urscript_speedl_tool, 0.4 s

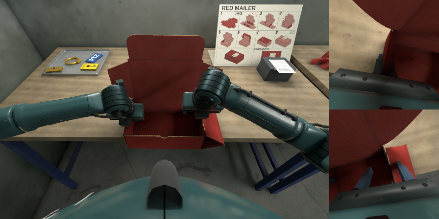R 111 405 361, 3 89 46, 100 0 -7, 67. L -122 459 371, 0 90 44, 100 1 -3, 9. Base. Head 0 48. Camera 1266, 0 74 67, 100 0 0

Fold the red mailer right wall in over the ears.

speedl(in_tool([0.040, 0.018, -0.064, -0.11, 0.09, 0.01]), a=5) # right
rq_move(102) # right
speedl(in_tool([0.003, -0.008, 0.003, 0.03, -0.01, -0.03]), a=5) # left
rq_move(255) # left
set_base([0.000, 0.000, 0.000])
set_head([0.00, 0.00])
